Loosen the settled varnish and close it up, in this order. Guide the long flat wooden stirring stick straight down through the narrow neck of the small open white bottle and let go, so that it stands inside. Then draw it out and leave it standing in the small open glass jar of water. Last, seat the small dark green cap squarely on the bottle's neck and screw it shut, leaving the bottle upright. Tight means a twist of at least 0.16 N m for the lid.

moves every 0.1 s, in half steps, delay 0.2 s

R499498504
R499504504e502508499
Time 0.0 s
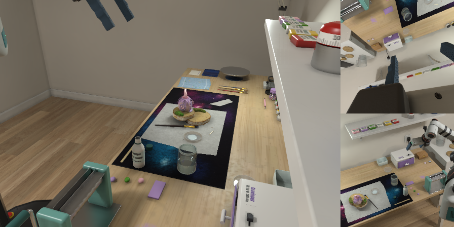C527 R466523407552585490530492595096e401509368

R499518503e503524501
R501534502e502540499
R501544502e509556501
R499544503e509558501
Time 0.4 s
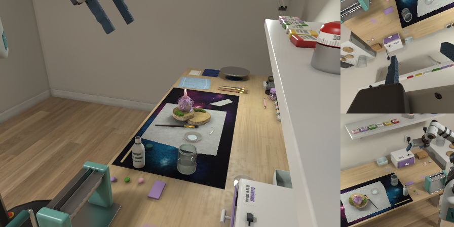C527 R466528407552585490530492595096e401513368

R499536503e496532499
R499522503e493514498
Re498506501
hold
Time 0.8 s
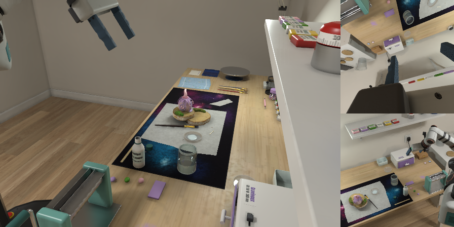C527 R466536407552585490530492595096e400521368

hold
hold
hold
R499500509502500499500
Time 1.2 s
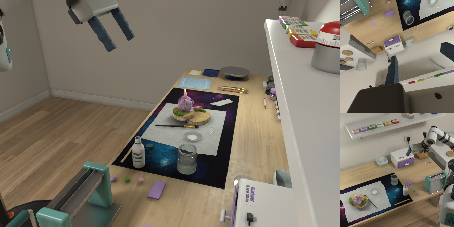C527 R466536407552585490530492595096e400521368

R502508525507496502500
R505518545516492503500
R504526566525488504500
R502534590534486507500e522530507
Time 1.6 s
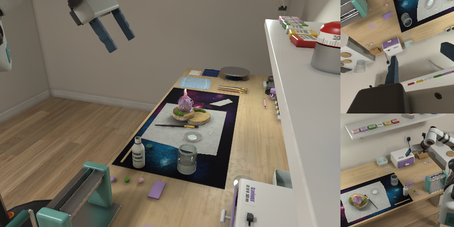C527 R466538411551586497528487595096e401521368

R495540612547486513500e520524508
R484540631558486520500e520536508
R474532643569490527500e520546510
R465520648580498535500e521554512
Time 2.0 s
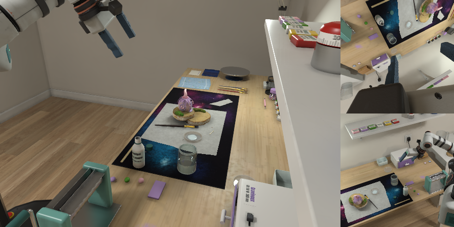C527 R465547434542586531521458588096e406528370

R460504646588504545500e517564513
R462482632595514558500e512568515
R476466612600524573500e503572514
R501458582601534588500
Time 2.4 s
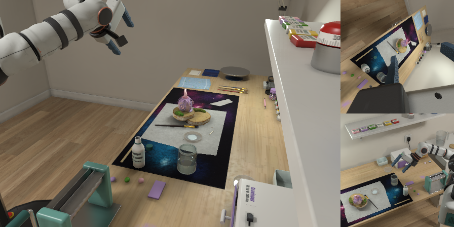C527 R456547467517554583552424539096e409540373

R536462547599546601500
R568482508597554612500
R594512471589560615500
R607550441578566614500
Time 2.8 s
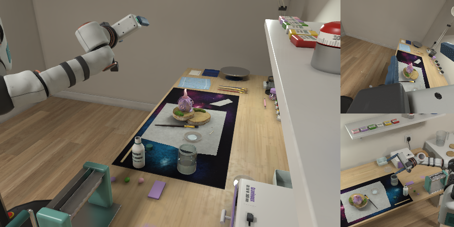C527 R466542473531501595594484470096e405558375

R601594420568568616500
R586640408560568621500
R558662412555562625500e462528501
R528660429553554621500
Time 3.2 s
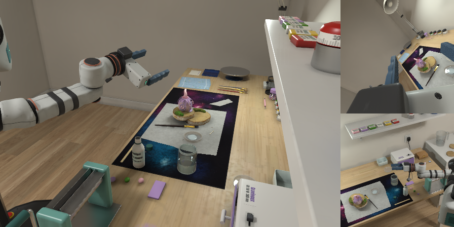C527 R485560457570502572552567447096e396569376

R500646451552544613500
R481628471550540605500
R463612485545536599500
R447600500539530592500
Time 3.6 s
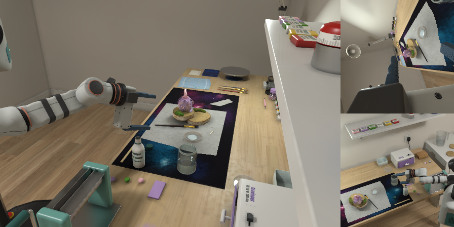C527 R486592446573541554463591481096e391573377

R437588507533526588500
R430574512528522579500
R427558515523518570500
R431544516517514562500
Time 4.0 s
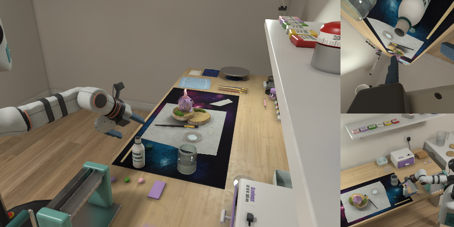C527 R473612447548567556414549515096e391573377

R438532517512510553500
R448522516508508542500
R462514511506506530500
R475508507503502520500
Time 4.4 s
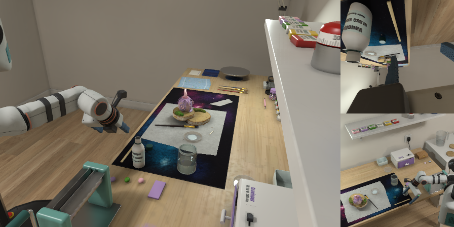C527 R460620450525576560404509528096e391573377

R489502504501500510500
R497500503
hold
hold
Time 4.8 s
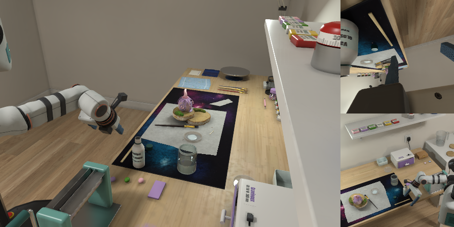C527 R456621451519576562404500529096e391573377

hold
hold
hold
R499498503
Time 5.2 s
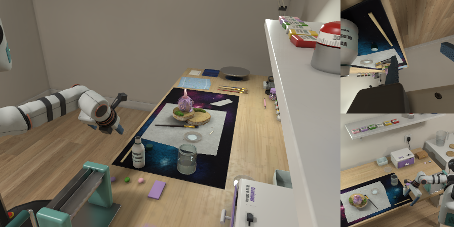C527 R456621451519576562404500529096e391573377

hold
hold
hold
R505510485500500500481
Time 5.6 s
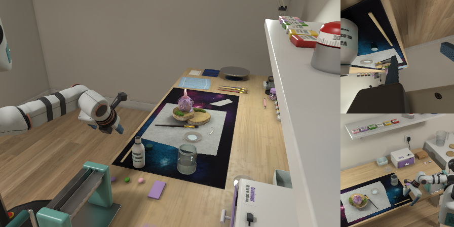C527 R456621451519576562404500529096e391573377

R513522466500500500460
R520532448500500500460
R522540443500500500460
R519550457500500500471
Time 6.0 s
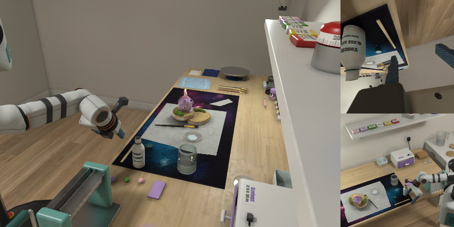C527 R459625444519576562404500529060e393568374

R514556478498500501484
R507550495
R502538506
R500520506
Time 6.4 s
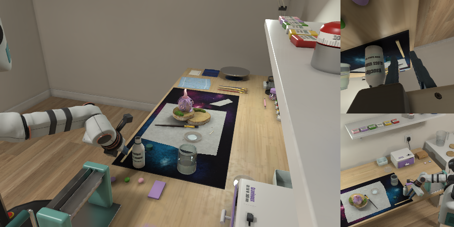C527 R462636438518576562404499529030e391575379

R499508504
hold
hold
hold
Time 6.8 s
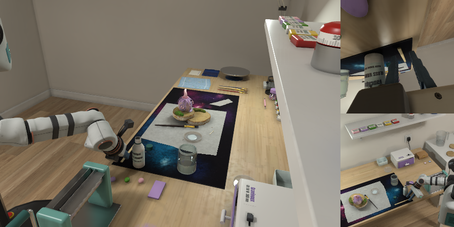C527 R463639438518577562404500529030e390579382

R495504504500500500494
R491508505500500500488
R491510505
R493508505
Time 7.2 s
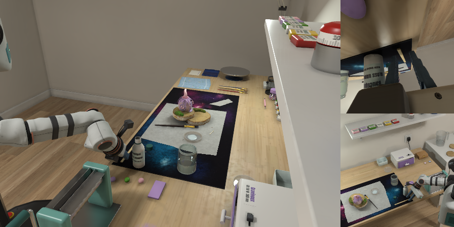C527 R462640439518577562404499529021e390580382

hold
R497502503
R499500503500500500482
R498500501
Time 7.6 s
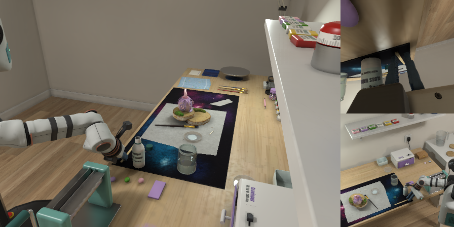C527 R461642439518577562404500529018e389581383

hold
hold
hold
hold
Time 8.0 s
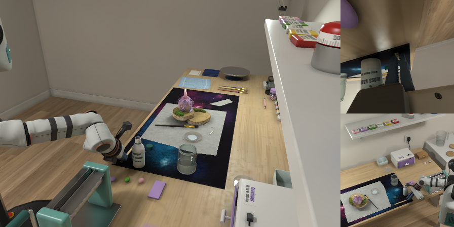C527 R461642439518577562404500529007e389580383

hold
hold
R501474502499500498500
R499452504499498496500
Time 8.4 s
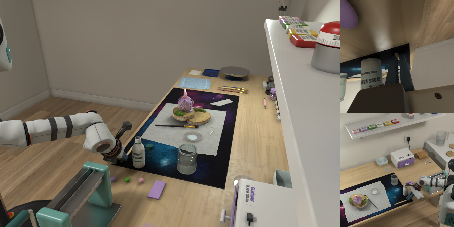C527 R461642439518577562404500529007e389580383

R498454507495492493500
R500464511492486490500
R503472514486480486500
R505478515483478483500
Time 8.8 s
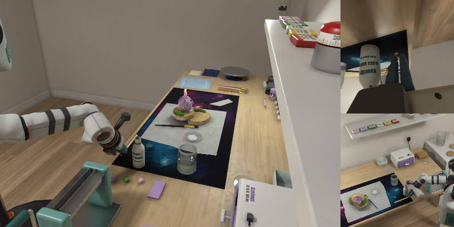C527 R461632440519578560403505524007e391574378

R505482513483478481500
R506482511482476479500
R505484509481476477500
R506484506479478478500
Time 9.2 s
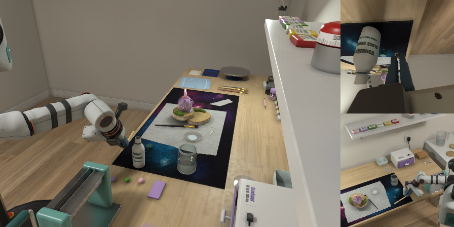C527 R462628443521583552403524501007e391577381

R506484504479480478500
R508484504479480478500
R507482502480480479500
R509482501480480479500
